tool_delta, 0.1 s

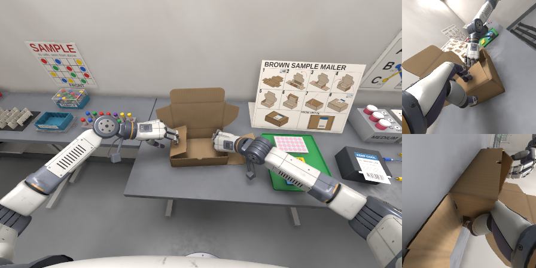R 92 598 461, 2 61 79, -100 3 0, 0, tips 15 42 122, 18 55 125, 5 54 124, -12 53 120, -27 52 109. L -125 529 393, 37 90 22, -91 40 -12, 44, tips 15 -17 125, 23 -75 125, 6 -77 125, -10 -40 66, -22 -40 59. Base. Head 3 50. Camera 619, 0 77 64, 100 0 0

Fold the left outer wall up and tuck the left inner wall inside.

R504501503500500500500t505520490i501482492m500495497r500500500l500500500 L503500522498500500493t501493499i500501500m500504499r500500499l500500500 B500500500
